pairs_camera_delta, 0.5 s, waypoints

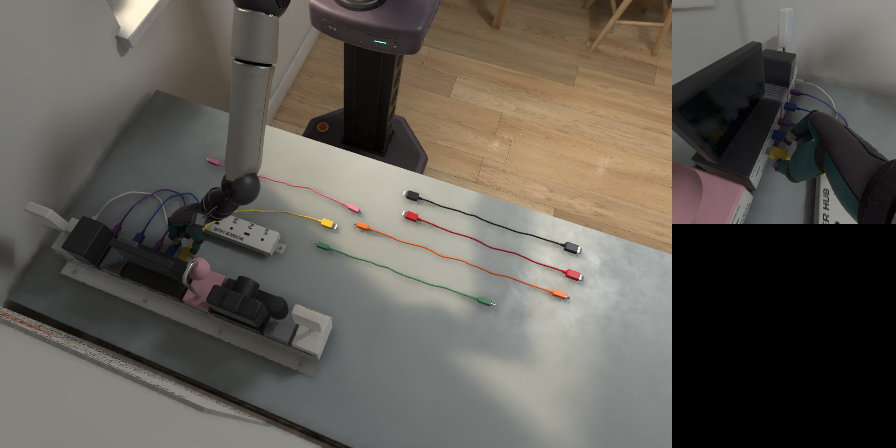R -336 59 1043, -19 80 57, -92 -35 18, 6, tips 15 32 124, 16 60 125, 7 46 62, -10 43 56, -22 42 51. Base. Camera 1797, -1 -43 -90

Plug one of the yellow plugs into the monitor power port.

position x=-1 y=+2 z=-1 rotation rx=-0.1 ry=+0.0 rz=+0.0 grip=-6 thumb thumb_x=+2 thumb_y=+22 thumb_z=-8 index index_x=+4 index_y=-20 index_z=-8 middle middle_x=+0 middle_y=+0 middle_z=+0 ring ring_x=+0 ring_y=+0 ring_z=-1 little little_x=+1 little_y=-1 little_z=+1 | base forward=+0 left=+0 turn_left=+0.0
